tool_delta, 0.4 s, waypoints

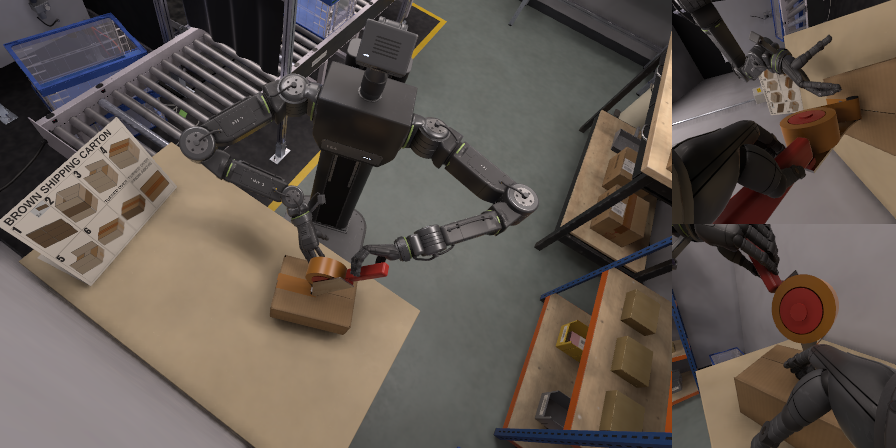R 154 1041 468, 66 74 -14, -5 -15 -99, 81, tips 13 -10 103, 18 88 105, 3 90 105, -11 90 103, -23 88 86. L 222 886 339, -50 48 -72, 83 2 -56, 12, tips 24 -29 103, 16 -57 106, 3 -49 104, -10 -43 100, -23 -47 92. Base. Camera 1972, 16 87 47, 98 -18 0

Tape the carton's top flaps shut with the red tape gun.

R474528470497467471500t500500500i499502499r500499500l500499500 L506528490500499502489t488464478i500531486m501508496r500500500 B500500500
